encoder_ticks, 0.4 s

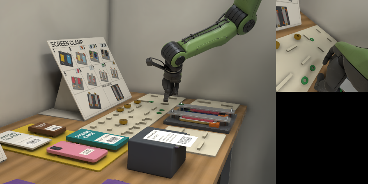R joints -18 32 87 -92 132, 217 -478 48, 2 -6 -100, -60 -80 4, 15, tips 17 26 107, 17 68 108, 7 44 74, -10 40 66. Torso joints 903. Base. Camera 902 616 345, -45 -87 -20, -89 45 4
1842,2412,3035,1002,3548,15,17,26,107,17,68,108,7,44,74,-10,40,66,903,0,0,2048

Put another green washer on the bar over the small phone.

1982,2365,2868,980,3571,15,17,25,107,17,68,108,7,44,74,-10,40,65,903,0,0,2048
